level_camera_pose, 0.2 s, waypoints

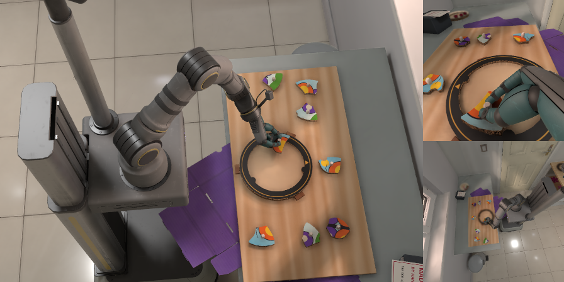R 154 1672 826, 73 68 1, -17 20 -96, 2, tips 13 29 105, 13 49 106, 6 37 59. Base. Camera 2503, -3 90 44, 100 3 0
R539918457573568501483520404002t500500500i500500500m500500500 B500500500

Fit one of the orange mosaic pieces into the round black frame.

R539918456571570488474510404000t501505499i500497499
